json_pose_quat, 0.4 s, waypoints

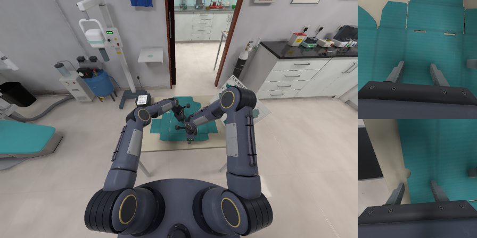R 480 -74 16, 8 1 -100, 100 0 8, 62. L 643 -54 18, 0 -44 -90, -100 0 0, 61. Base. Head 0 52. Camera 47 0 791, 62 0 -78, 0 -100 0
{"right": {"position": [0.480, -0.074, 0.016], "rotation": [0.025, 0.707, 0.706, 0.030], "gripper": 0.062}, "left": {"position": [0.643, -0.054, 0.018], "rotation": [0.158, 0.689, -0.689, 0.160], "gripper": 0.061}, "base": [0.000, 0.000, 0.000], "head": [-0.001, 0.900]}

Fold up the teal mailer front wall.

{"right": {"position": [0.495, -0.075, 0.031], "rotation": [0.025, 0.708, 0.705, 0.031]}, "left": {"position": [0.637, -0.054, 0.002], "rotation": [0.154, 0.689, -0.691, 0.155], "gripper": 0.062}, "head": [0.000, 0.900]}
